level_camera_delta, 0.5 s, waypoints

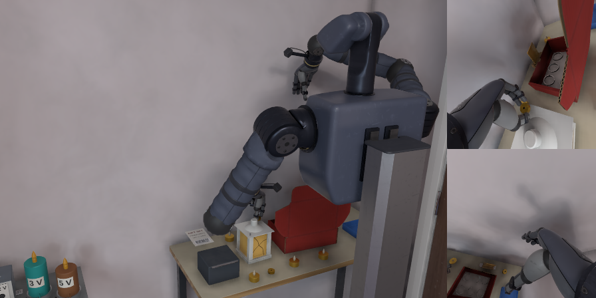R 297 343 1642, 0 100 0, -16 0 99, 96, tips 15 -12 123, 21 106 124, 4 106 125, -13 107 122, -28 104 102. L 139 799 1521, -1 100 0, -32 -1 -95, 22, tips 15 -29 124, 24 -67 125, 5 -65 125, -10 -43 56, -22 -42 51. Camera 1721, 0 33 95, 100 0 0

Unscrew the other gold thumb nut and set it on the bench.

R500500500 L498495501499622499503t500502500i500500500m501497500r500502506l501503505
